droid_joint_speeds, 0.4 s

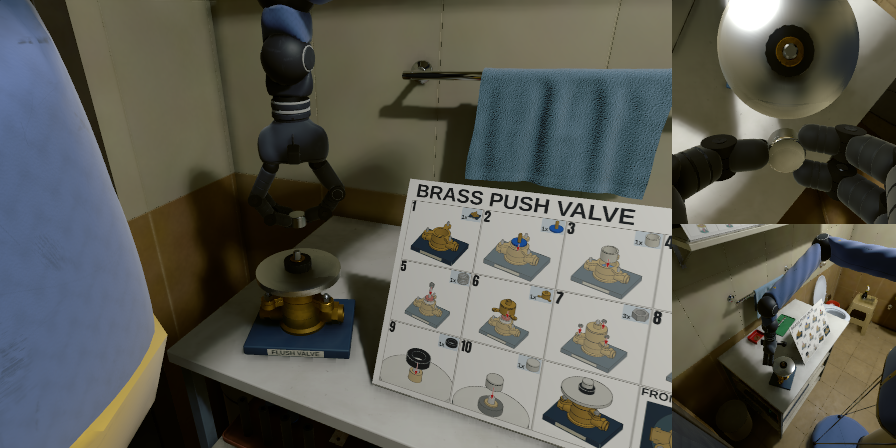R joints 90 17 -109 104 -70 -6 62, 675 46 971, 2 3 -100, -41 91 2, 19, tips 0 -22 157, 15 20 160, -15 18 160. Torso joints 871. Camera 69 -281 1276, 84 36 -42, 37 -93 -4

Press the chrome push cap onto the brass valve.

[-0.02, 0.12, -0.02, 0.36, -0.01, -0.15, 0.21, 0.97, 0.000, -0.002, 0.003, 0.000, 0.000, 0.000, 0.000, 0.000, 0.000, 0.006]
